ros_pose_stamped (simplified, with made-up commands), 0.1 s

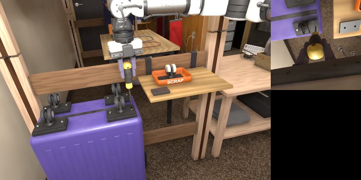R 803 -181 846, -1 0 -100, -81 -58 1, 32. Base. Camera 568 364 1101, 32 -82 -48, -94 -32 -7
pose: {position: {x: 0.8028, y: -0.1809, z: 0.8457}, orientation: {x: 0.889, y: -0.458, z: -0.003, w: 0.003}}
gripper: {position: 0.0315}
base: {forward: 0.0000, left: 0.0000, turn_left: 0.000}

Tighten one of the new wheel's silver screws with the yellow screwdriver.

pose: {position: {x: 0.8057, y: -0.1800, z: 0.8427}, orientation: {x: 0.730, y: -0.684, z: -0.004, w: 0.002}}
gripper: {position: 0.0239}
base: {forward: 0.0000, left: -0.0001, turn_left: 0.000}
